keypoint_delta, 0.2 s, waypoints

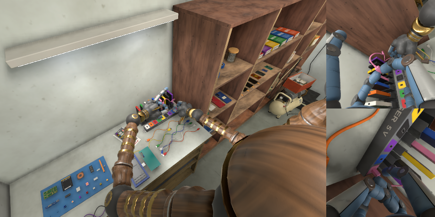R 91 955 884, -44 51 74, -14 -86 50, 0, tips 0 33 117, 18 0 179, 1 -8 151, -17 0 179. L -19 760 736, 59 31 74, 78 0 -62, 6, tips 0 12 161, 115 0 177, 0 -13 162, -116 0 177. Base. Camera 1020, -2 74 67, 100 3 0

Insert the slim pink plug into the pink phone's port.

R505494491t500502505i500500500m499487489r500500500 L500500500496500504505500497t500488490i500500500m498521482r500500500 B500500500
